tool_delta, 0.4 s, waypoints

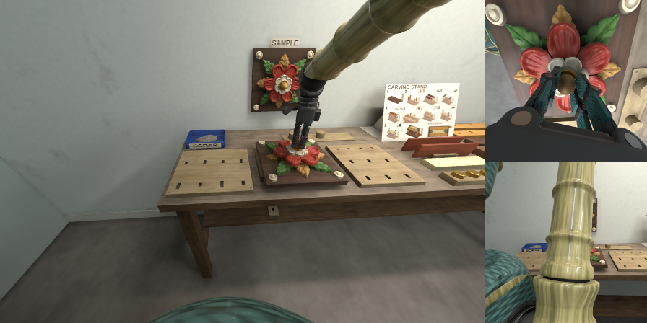R 224 322 564, 1 100 0, 30 0 95, 28. Camera 405, 0 60 80, 100 0 0

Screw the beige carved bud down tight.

R502499499500500416512
